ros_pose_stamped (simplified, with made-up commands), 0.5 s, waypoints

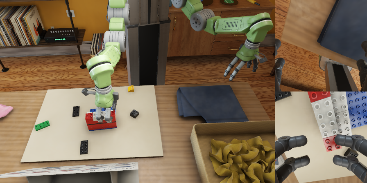R 512 -338 122, -1 -1 -100, -93 37 0, 39, tips 18 -27 131, 18 27 130, -18 26 130, -18 -27 130. L 427 327 143, 0 0 -100, 20 -98 0, 126, tips 18 74 147, 18 -74 147, -18 -74 147, -18 74 147. Base. Camera 1099 -332 824, -69 15 -71, 23 97 -2
right_pose: {position: {x: 0.5116, y: -0.3375, z: 0.1222}, orientation: {x: 0.560, y: -0.828, z: 0.003, w: 0.006}}
right_gripper: {position: 0.0388}
right_thumb: {thumb_x: 0.0182, thumb_y: -0.0274, thumb_z: 0.1309}
right_index: {index_x: 0.0184, index_y: 0.0274, index_z: 0.1304}
right_middle: {middle_x: -0.0184, middle_y: 0.0264, middle_z: 0.1301}
right_ring: {ring_x: -0.0184, ring_y: -0.0266, ring_z: 0.1301}
left_pose: {position: {x: 0.4267, y: 0.3272, z: 0.1432}, orientation: {x: 0.995, y: 0.103, z: -0.001, w: 0.002}}
left_gripper: {position: 0.1261}
left_thumb: {thumb_x: 0.0184, thumb_y: 0.0740, thumb_z: 0.1466}
left_index: {index_x: 0.0184, index_y: -0.0741, index_z: 0.1465}
left_middle: {middle_x: -0.0184, middle_y: -0.0741, middle_z: 0.1465}
left_ring: {ring_x: -0.0184, ring_y: 0.0741, ring_z: 0.1465}
base: {forward: 0.0000, left: 0.0000, turn_left: 0.000}

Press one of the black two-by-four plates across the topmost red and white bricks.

right_pose: {position: {x: 0.5461, y: -0.4040, z: 0.1169}, orientation: {x: 0.227, y: -0.974, z: -0.001, w: 0.002}}
right_gripper: {position: 0.0386}
right_thumb: {thumb_x: 0.0182, thumb_y: -0.0272, thumb_z: 0.1304}
right_index: {index_x: 0.0184, index_y: 0.0277, index_z: 0.1303}
right_middle: {middle_x: -0.0184, middle_y: 0.0267, middle_z: 0.1306}
right_ring: {ring_x: -0.0184, ring_y: -0.0269, ring_z: 0.1303}
left_pose: {position: {x: 0.4270, y: 0.3267, z: 0.1431}, orientation: {x: 0.995, y: 0.103, z: -0.001, w: 0.002}}
base: {forward: 0.0001, left: 0.0004, turn_left: 0.000}
